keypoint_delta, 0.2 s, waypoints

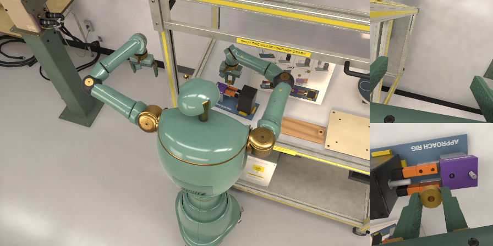R 150 1358 1123, -2 100 0, -91 -2 41, 26. L -290 1250 1119, 0 100 0, -96 0 28, 110. Base. Camera 1539, -6 84 54, 100 7 0

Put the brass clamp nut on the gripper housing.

R457516522496500512510500492 L500499500500501500500501500 B500500500
